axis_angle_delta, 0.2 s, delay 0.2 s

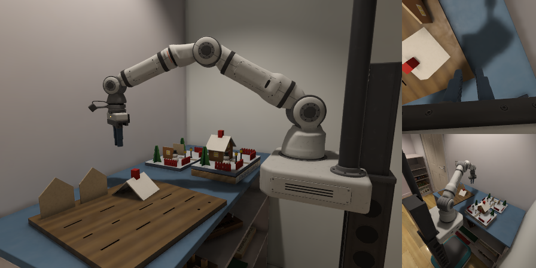R 718 236 180, 0 0 -100, 89 -45 0, 20. Base. Camera -17 958 387, 45 -88 -17, -89 -45 0

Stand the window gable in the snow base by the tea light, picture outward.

position: -0.7 11.4 0.4; rotation: 0.01 0.00 1.00 19.9
